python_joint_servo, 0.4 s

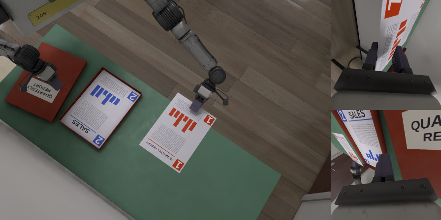R joints -51 20 -24 138 -20 -48 111, 153 -152 868, 59 17 -79, -76 -22 -61, 0. L joints 29 21 -16 42 90 -72 -13, 570 266 789, 23 -82 -53, 14 -51 85, 34. Torso joints 454. Base. Camera 793 -183 2161, -20 23 -95, 63 77 6
right.servo_j([-0.899, 0.350, -0.426, 2.409, -0.345, -0.839, 1.929])
right.gripper.move(0.000)
left.servo_j([0.513, 0.370, -0.276, 0.729, 1.564, -1.253, -0.226])
left.gripper.move(0.034)
torso.move(0.454)
base.move(0.000, 0.000, 0.000)

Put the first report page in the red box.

left.servo_j([0.509, 0.372, -0.273, 0.736, 1.565, -1.248, -0.218])
left.gripper.move(0.000)
